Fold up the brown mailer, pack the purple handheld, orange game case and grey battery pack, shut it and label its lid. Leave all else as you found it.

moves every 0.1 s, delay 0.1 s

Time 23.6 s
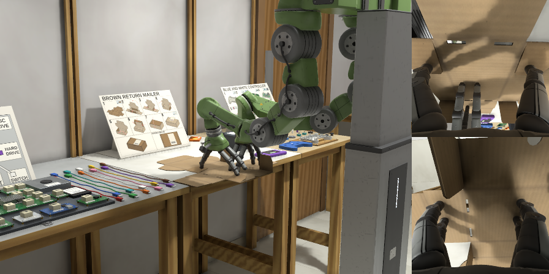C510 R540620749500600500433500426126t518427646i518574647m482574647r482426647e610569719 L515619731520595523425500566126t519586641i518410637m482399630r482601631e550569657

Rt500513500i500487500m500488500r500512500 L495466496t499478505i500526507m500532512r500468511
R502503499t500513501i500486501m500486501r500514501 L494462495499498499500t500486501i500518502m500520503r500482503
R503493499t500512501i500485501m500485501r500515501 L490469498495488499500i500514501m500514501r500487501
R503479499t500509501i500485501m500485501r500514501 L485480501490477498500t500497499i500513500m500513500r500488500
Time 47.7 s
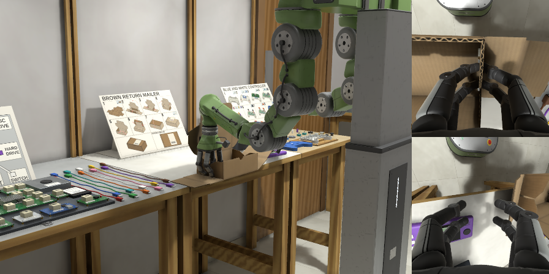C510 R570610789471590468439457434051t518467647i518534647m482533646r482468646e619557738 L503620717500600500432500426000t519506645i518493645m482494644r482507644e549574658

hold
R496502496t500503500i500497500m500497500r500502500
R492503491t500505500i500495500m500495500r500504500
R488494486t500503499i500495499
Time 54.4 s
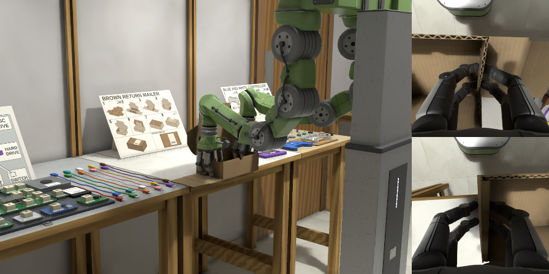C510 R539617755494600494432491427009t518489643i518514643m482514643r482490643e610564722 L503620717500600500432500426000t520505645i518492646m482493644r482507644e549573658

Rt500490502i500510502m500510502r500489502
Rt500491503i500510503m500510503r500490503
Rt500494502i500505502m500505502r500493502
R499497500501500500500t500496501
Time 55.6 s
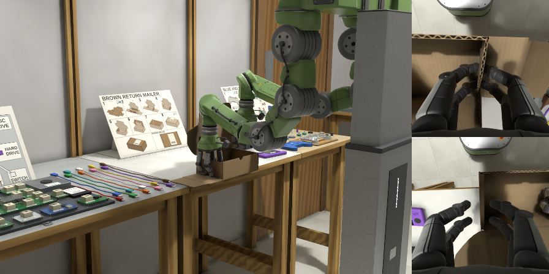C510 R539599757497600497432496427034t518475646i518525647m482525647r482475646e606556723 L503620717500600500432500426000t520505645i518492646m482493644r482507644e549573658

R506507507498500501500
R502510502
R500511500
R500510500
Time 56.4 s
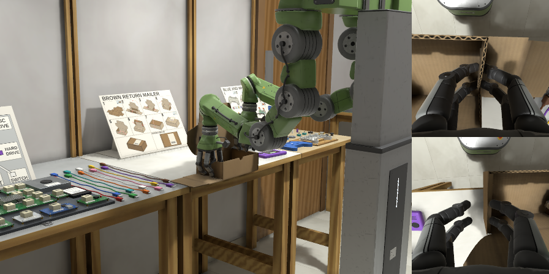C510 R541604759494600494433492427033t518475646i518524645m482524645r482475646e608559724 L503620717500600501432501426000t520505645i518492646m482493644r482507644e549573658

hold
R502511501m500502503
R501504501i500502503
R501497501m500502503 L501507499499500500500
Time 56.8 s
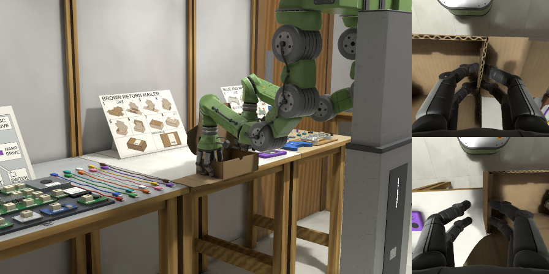C510 R541604759493600494433491427033t518475646i518524646m482524646r482475646e609559724 L503620717500600501432501426000t520505645i518492646m482493644r482507644e549573658

R500491500m500502502
R500487499
R500490499i500499499m500499499
R500496499
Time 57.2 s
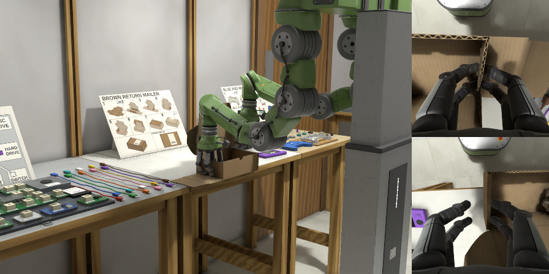C510 R541600759495600495432493427035t518475646i518526648m482526648r482475646e608557724 L503620717500600500432500426000t520505645i518492646m482493644r482507644e549573658

hold
hold
R497499497501500499500t500496500i500504499m500504499r500496500 Lt500492496i500503499m500504499r500496499
R493499492503500498500t500490500i500509499m500510499r500490500 Lt500498499i500501500m500501500r500499500
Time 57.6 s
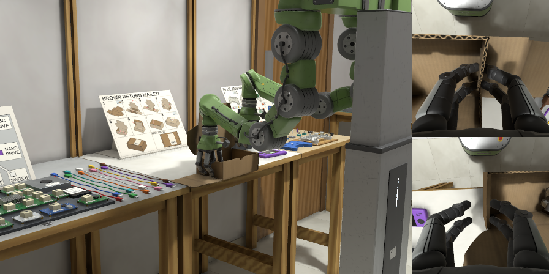C510 R541599759496600495432493427034t518475646i518525647m482525647r482475646e608556724 L503620717500600500432500426000t520505645i518492646m482493644r482507644e549573658

R489499487504500497500t500485500i500514500m500514500r500485500 Lt500501500i500499500m500499500r500501500
R486500483504500497500t500483500i500517500m500517500r500483500 L501504498t500501500
R485503482503500497500t500483500i500518500m500518500r500482500 L500494498t500502500i500497501m500499500r500501500
R486505482503500498500t500487500i500514500m500514500r500486500e490497495 L500480497t500503500i500497501m500498500r500502500e500499500
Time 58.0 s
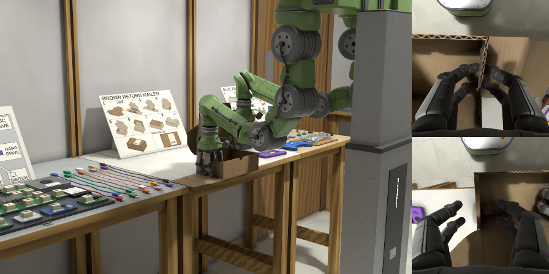C510 R536599754500600500432500427068t518457646i518541647m482542647r482458647e605555723 L503620717500600500432500426000t519507645i518491645m482491644r482509644e549573658

R489504486502500499500i500509500 L499463496t500509501i500491501m500492501r500508501
R494504490 L498454492501500499500t499514501i500486500m500485501r500515501
R498510495500500500500 L495462477505500495500t499518502i500483501m500480502r500519502
R500520498 L491477461509500492500t499516500i500485500m500483501r500517501
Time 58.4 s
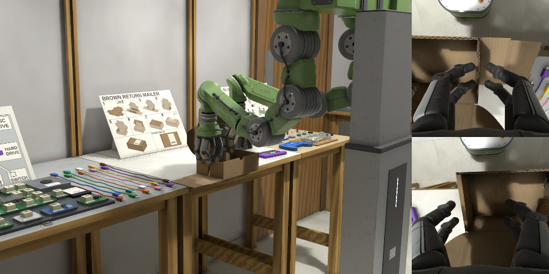C510 R532602749502600503432503427090t518447646i518553647m482552647r482448647e601555721 L502605714501600502432502426024t519520646i518480646m482481645r482520645e548569658

R500529499 L488488451511500490500t500510500m500490501r500510501
R500534500 L486492448512500489500i500495500
R501531500 L486499449511500489500
R501522500 L486508453510500490500m500499500r500501500
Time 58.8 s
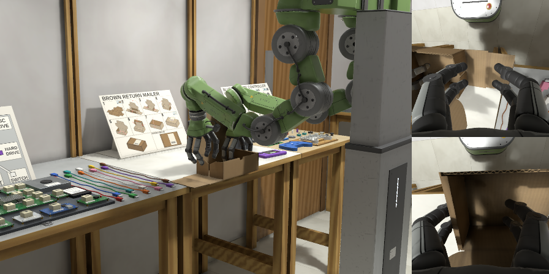C510 R531615749503600502432504427090t518447646i518553647m482552647r482447647e602560721 L497600695516597518434524428048t519532646i518468646m482468646r482532647e550566647

R501516500 L487523464506500494500i500499500
R502512500 L489536477
R502508501m500501500 L492538488
R502508500 L496533495
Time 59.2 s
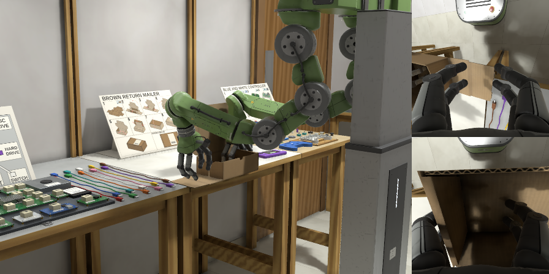C510 R531619749501600502432502426090t518447646i518553646m482552646r482447647e602563721 L492611682524594526437535431049t519533646i518467647m482467646r482533647e549568642

L499528499
L500523501
Rm500502501 L501513501
Ri500501501
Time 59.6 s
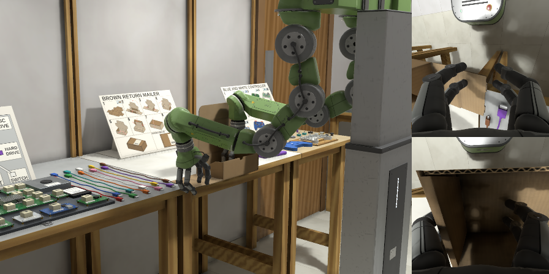C510 R531619749500600501432501426090t518447646i518553646m482552646r482447647e603563721 L492622681524594525437535431050t519533646i518467647m482467646r482533647e549574642

Le502480500
Rm500503500 L500500500500500500500
R502507500
L501500501
Ri500501501m500503501 L505500506
L509500510
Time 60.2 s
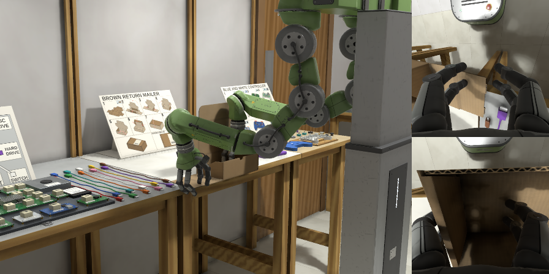C510 R531619749500600501432500426090t518447646i518553646m482552646r482447647e603563721 L492623681523594525437534431050t519533646i518467647m482467646r482533647e549574642

L510498511
Rm500504500 L509496510
L506494507
L504490504
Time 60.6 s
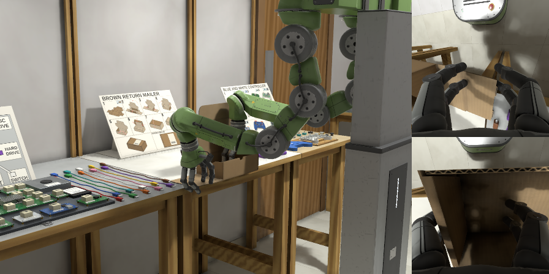C510 R531619749500600501432500426090t518447646i518553647m482552647r482447647e603563721 L495622685523594525437534431050t519533646i518467647m482467646r482533647e552575642

L502482504
L503474504
L506470507
L508468510r500499500
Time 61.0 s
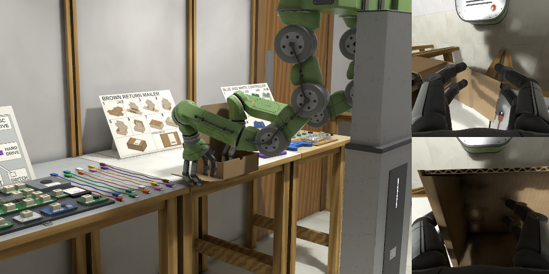C510 R531619749500600501432500426090t518447646i518553647m482552647r482447647e603563721 L497615687523594525437534431050t519533646i518467647m482467646r482534647e552573642

Rm500504500 L512466515
L516466519
L519470522r500498500
Rm500505500 L521474523r500497500
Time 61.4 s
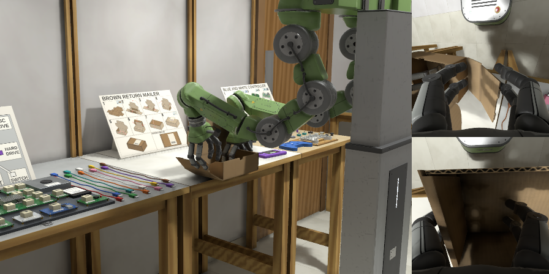C510 R531619749500600501432500426090t518447646i518553647m482552647r482447647e603563721 L502600693523594525437534430050t519533646i518467647m482467646r482535647e553565643

L523479526
L524483528
L523489526r500497499
L518493521
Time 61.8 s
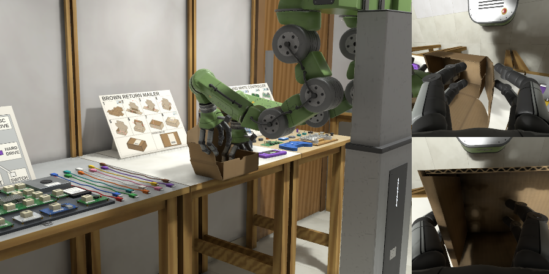C510 R531619749500600501432500426090t518447646i518553647m482553647r482447647e603563721 L512591703523594525436534430050t519533646i518467647m482467646r482534647e555560645

L501497507501500498500r500497499
L483500492502500498500
L468503480502500498500r500498500
L460503475502500498500
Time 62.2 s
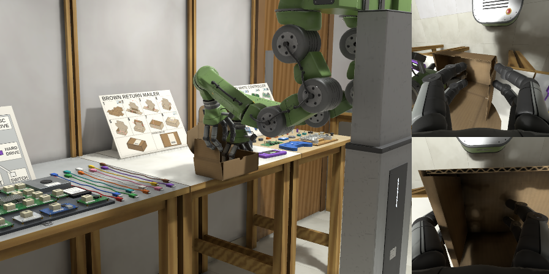C510 R531619749500600501432500426091t518447646i518554646m482553647r482447647e603563721 L513589707524594526437535431050t519533646i518467646m482467646r482532646e554559646

Ri500500501 L456503473503500498500
L455504472503500498500r500500501
L456505471502500498500r500501500
L458507470501500499500
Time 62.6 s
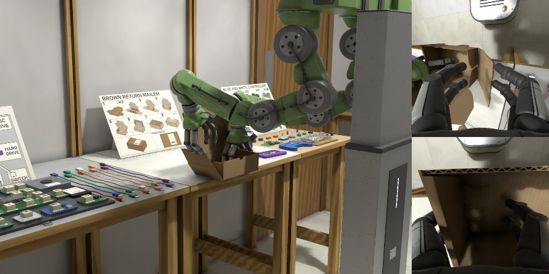C510 R531619749500600501432500426091t518447646i518553647m482553647r482447647e603563721 L495591696528591530439541432050t519533646i518467646m482467646r482531646e545555646

Ri500500501e498502499 L461513469501500500500r500501500e477485495
L466519469
Ri500500501 L474528479
L482535491
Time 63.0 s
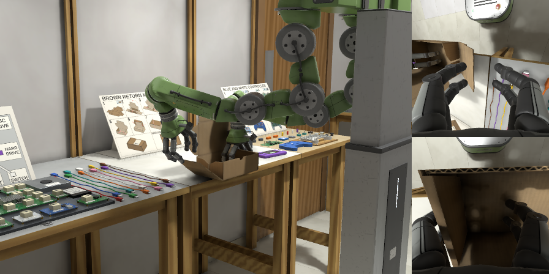C510 R531619749500600500432500426090t518447646i518553647m482553647r482447647e603564721 L479596684530590531439544433050t519533646i518467646m482467646r482532647e534549645

Ri500500501 L489533500
L494526504
L498515505
Rm500502500
